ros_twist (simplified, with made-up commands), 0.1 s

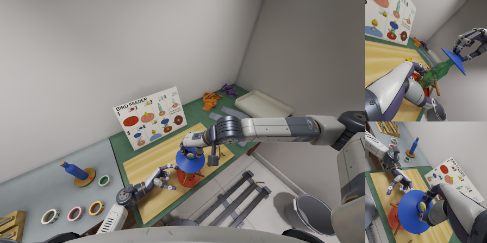R 387 -40 249, -1 1 -100, 40 92 0, 34, tips 15 22 124, 24 71 125, 6 71 125, -10 43 56, -22 42 51. L 336 36 113, -8 -99 -10, -100 8 1, 78, tips 16 0 125, 24 -93 125, 7 -93 125, -10 -40 66, -22 -39 59. Base. Head -1 47. Camera 130 -1 732, 68 -1 -73, -1 -100 0

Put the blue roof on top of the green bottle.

right_twist: {linear: {x: -0.004, y: -0.006, z: -0.049}, angular: {x: 0.00, y: 0.00, z: 0.00}}
right_gripper: {position: 0.019}
right_thumb: {thumb_x: 0.000, thumb_y: 0.000, thumb_z: 0.000}
right_index: {index_x: 0.000, index_y: 0.000, index_z: 0.000}
right_middle: {middle_x: 0.000, middle_y: 0.000, middle_z: 0.000}
right_ring: {ring_x: 0.000, ring_y: 0.000, ring_z: 0.000}
right_little: {little_x: 0.000, little_y: 0.000, little_z: 0.000}
left_twist: {linear: {x: 0.000, y: 0.000, z: 0.000}, angular: {x: 0.00, y: 0.00, z: 0.00}}
left_gripper: {position: 0.079}
left_thumb: {thumb_x: 0.000, thumb_y: 0.000, thumb_z: 0.000}
left_index: {index_x: 0.000, index_y: 0.000, index_z: 0.000}
left_middle: {middle_x: 0.000, middle_y: 0.000, middle_z: 0.000}
left_ring: {ring_x: 0.000, ring_y: 0.000, ring_z: 0.000}
left_little: {little_x: 0.000, little_y: 0.000, little_z: 0.000}
cmd_vel: {linear: {x: 0.000, y: 0.000}, angular: {z: 0.00}}
head: {pan: 0.00, tilt: 0.00}
